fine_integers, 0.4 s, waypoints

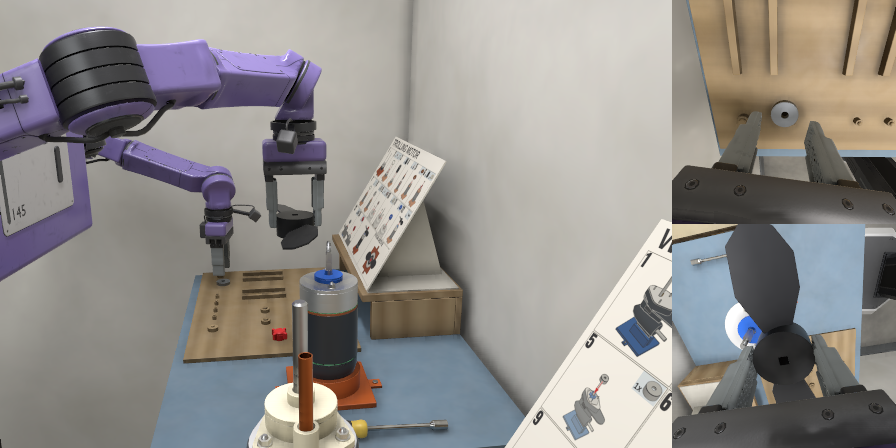R 506 51 308, 0 0 -100, -98 -18 0, 59. L 269 529 55, 0 0 -100, 0 -100 0, 49. Base. Camera 598 -827 535, -3 97 -26, 100 3 0
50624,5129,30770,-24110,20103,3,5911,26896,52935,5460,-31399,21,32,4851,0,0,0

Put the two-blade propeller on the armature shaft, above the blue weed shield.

55589,6287,30270,-24113,20083,-18,4911,27003,52896,5433,-31401,20,38,4851,0,-7,2
